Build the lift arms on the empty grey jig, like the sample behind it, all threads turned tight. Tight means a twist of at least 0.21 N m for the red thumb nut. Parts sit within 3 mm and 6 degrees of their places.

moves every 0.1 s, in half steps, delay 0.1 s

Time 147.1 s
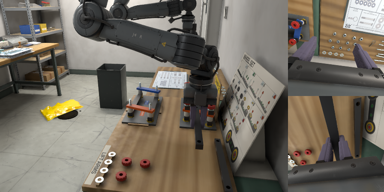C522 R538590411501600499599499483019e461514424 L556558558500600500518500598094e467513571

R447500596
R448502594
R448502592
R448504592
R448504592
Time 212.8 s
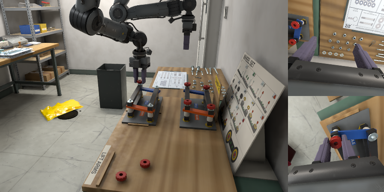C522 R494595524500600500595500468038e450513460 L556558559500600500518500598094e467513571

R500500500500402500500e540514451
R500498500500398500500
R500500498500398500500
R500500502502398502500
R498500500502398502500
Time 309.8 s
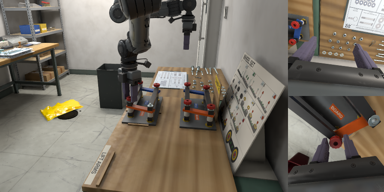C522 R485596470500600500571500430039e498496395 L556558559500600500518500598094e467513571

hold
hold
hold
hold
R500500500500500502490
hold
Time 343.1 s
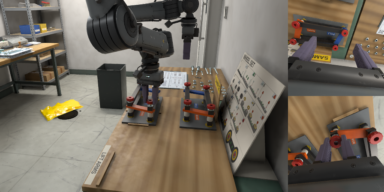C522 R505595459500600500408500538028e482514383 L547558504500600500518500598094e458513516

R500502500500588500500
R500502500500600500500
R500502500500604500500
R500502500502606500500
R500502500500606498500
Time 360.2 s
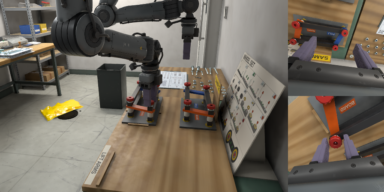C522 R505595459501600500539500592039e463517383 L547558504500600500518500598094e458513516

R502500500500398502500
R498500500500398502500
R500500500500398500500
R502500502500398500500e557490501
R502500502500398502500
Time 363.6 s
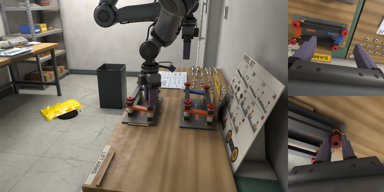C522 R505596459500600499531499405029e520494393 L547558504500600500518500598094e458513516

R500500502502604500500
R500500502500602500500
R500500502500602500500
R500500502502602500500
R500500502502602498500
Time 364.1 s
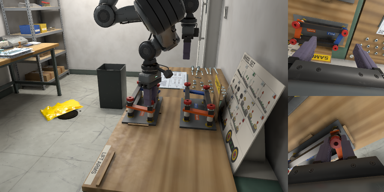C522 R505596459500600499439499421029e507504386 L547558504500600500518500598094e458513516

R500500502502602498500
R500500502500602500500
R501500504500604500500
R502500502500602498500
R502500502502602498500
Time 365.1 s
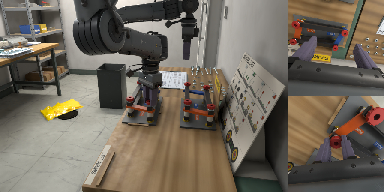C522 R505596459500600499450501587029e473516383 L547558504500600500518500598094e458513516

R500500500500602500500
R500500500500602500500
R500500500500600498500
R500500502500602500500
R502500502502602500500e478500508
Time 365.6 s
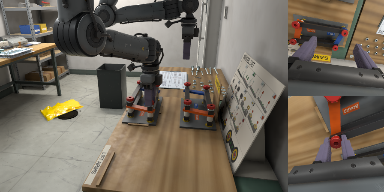C522 R505596459500600499544500590029e462517383 L547558504500600500518500598094e458513516

R500500502502602500500
R500500500500600500500
R500500502500602498500
R500500500500602500500
R502500500500596500510
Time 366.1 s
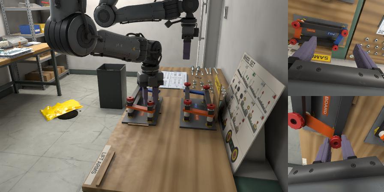C522 R505596459500600499599500514029e457517387 L547558504500600500518500598094e458513516

R500500500500572500500
R500500500500538498500
R500500500500486500500
R500500500500440500500
R502500500500412500500
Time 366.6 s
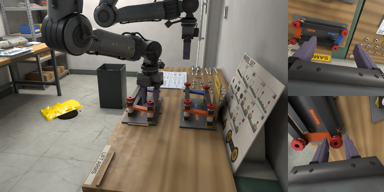C522 R505596459500600499595500468039e454517390 L547558504500600500518500598094e458513516

R500500500500400500500e521500475
R500500502502394500500
R500500500500394502500
R500500500500396502500
R500500500500396502500
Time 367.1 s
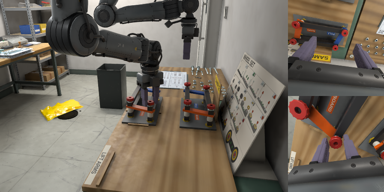C522 R505596459500600499582500557039e459517385 L547558504500600500518500598094e458513516

R500500498500396500500e530500489
R500500500500396500500
R500500500500396502500
R500500502500396502500e538496501
R500500500500396502500
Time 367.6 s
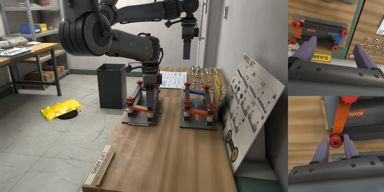C522 R505596459501600499497501600039e467517383 L547558504500600500518500598094e458513516

R502500500500396502500
R500500502500396502500e557492503
R498500502500396500500
R500500498500396500500
R500500498500396502500
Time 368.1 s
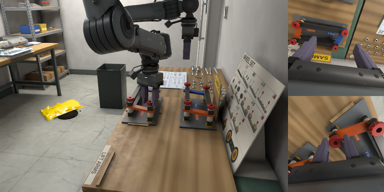C522 R505596459501600500414501551039e482515382 L547558504500600500518500598094e458513516

R500500500500396502500
R500500502500396502500
R500500500500396502500
R500500500500396500500e566468515
R500500500500396500500
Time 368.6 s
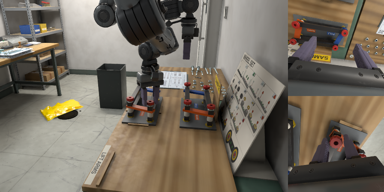C522 R505596459500600500411500455039e500508384 L547558504500600500518500598094e458513516

R500500500500396500500
R500498502500398502500
R500498500500396502500
R500500500500396500500
R500500500500396500500
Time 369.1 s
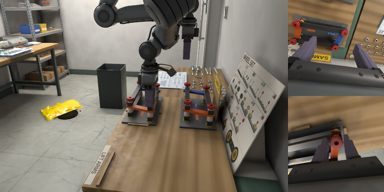C522 R505596459500600500499500400039e518497391 L547558504500600500518500598094e458513516

R500500502500396500500
R500500500500400500482
R500500500500426500500
R500500500500456502500e504496503
R500500500500480502500
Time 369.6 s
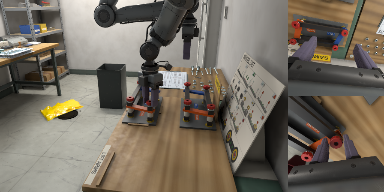C522 R505596459501600500573500432039e525490396 L547558504500600500518500598094e458513516

hold
hold
hold
hold
R500498502500534498490
R500498502500568498500
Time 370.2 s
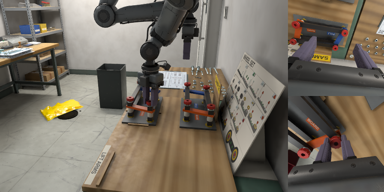C522 R505596459500600500575500434028e524490396 L547558504500600500518500598094e458513516

R500498502500590500500
R500498502500602500500
R500498502500608498500
R500498502500608498500
R500500502502606500500
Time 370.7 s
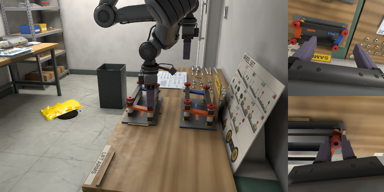C522 R505596459500600499493499400028e515499389 L547558504500600500518500598094e458513516

R500500502502608500500
R500498502500608498500
R500498502500608500500
R502498502500608500500
R500498502500608500500
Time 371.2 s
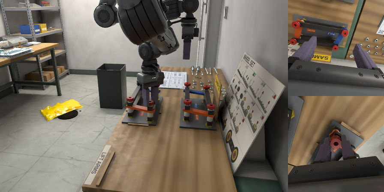C522 R505596459500600499411500454028e499509384 L547558504500600500518500598094e458513516

R500498502500608498500
R502498502502606498500
R502498502502606500500
R502498502500608500500
R502498502500606498500
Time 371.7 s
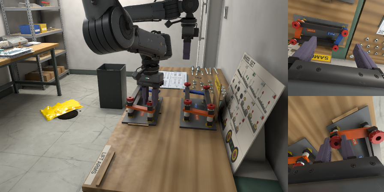C522 R505596459500600499415500552028e480515383 L547558504500600500518500598094e458513516

R502498500502606498500
R502498500502606500500
R502498502500608500500
R502498502500608498500
R502498502500606498500
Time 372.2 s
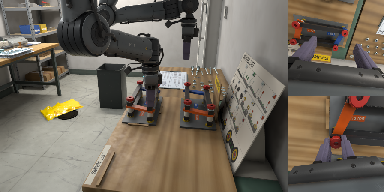C522 R505596459500600499500501600028e466517383 L547558504500600500518500598094e458513516

R502498502500606500500
R502498502500606500500e478500510
R502498502500596500500
R502498502500584500500
R502498502500576500500
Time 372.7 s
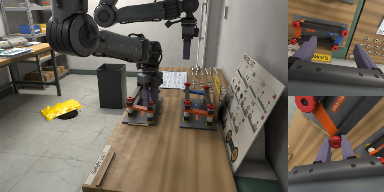C522 R505596459500600499581500558028e459517385 L547558504500600500518500598094e458513516

R502498502500572498500
R502498500500566498500
R502498500500558500500
R502500500500546500500
R502500502500534498500
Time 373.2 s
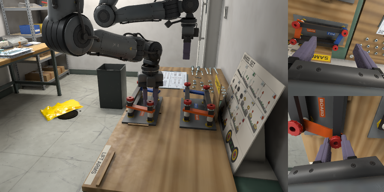C522 R505596459500600500600500503029e455517389 L547558504500600500518500598094e458513516

R502500500500522498500
hold
hold
R500500500500504500514
hold
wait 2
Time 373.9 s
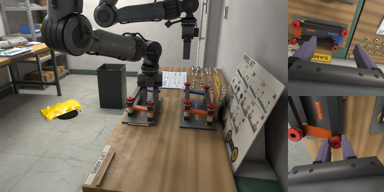C522 R505596459500600500600500492028e454517390 L547558504500600500518500598094e458513516

hold
hold
R500496500
R500478500
R498456498
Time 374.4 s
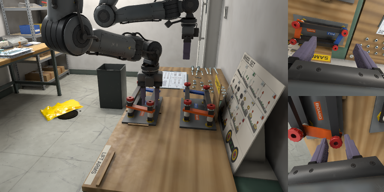C522 R505595459500600500600500490042e454517390 L547558504500600500518500598094e458513516

R488438488500494500500
R474428475500488500500
R453444457500480500500
R438466441500472502500
R429480434498468502500
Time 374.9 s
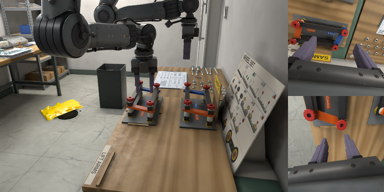C522 R498580452501600500600499502042e455516377 L547558504500600500518500598094e458513516

R429484434498468500500
R433486436500470500500
R436486441500472502500
R449490456500478502500
R469494470500484500500
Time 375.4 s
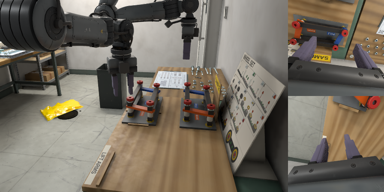C522 R479575435500600500595500530042e451508353 L547558504500600500518500598094e458513516

R484496487
hold
hold
R500500500
hold
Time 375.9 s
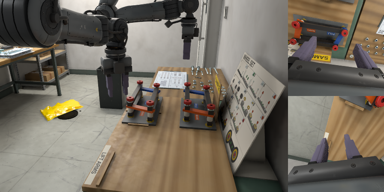C522 R477575432500600500594500534042e451505348 L547558504500600500518500598094e458513516

hold
hold
hold
hold
hold
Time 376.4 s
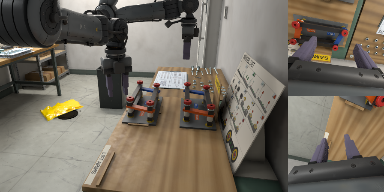C522 R477575432500600500594500534042e451505348 L547558504500600500518500598094e458513516

hold
hold
hold
hold
hold
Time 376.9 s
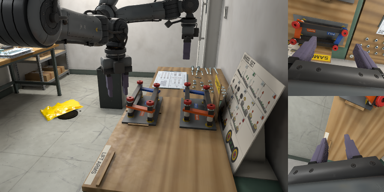C522 R477575432500600500594500534042e451505348 L547558504500600500518500598094e458513516

done
